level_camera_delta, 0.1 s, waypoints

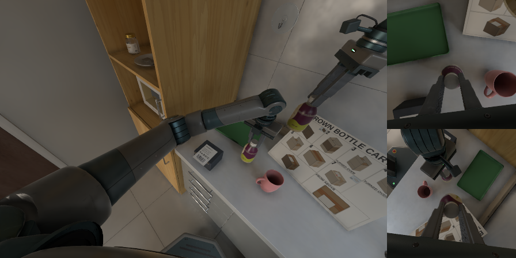R 420 277 407, -18 98 6, 31 0 95, 32. L 289 525 412, 14 98 13, 68 0 -73, 32. Base. Head 12 46. Camera 695, 0 72 69, 100 0 0

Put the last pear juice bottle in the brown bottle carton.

R500498500500501500468 L499404500500500500468 B500500500 E496501
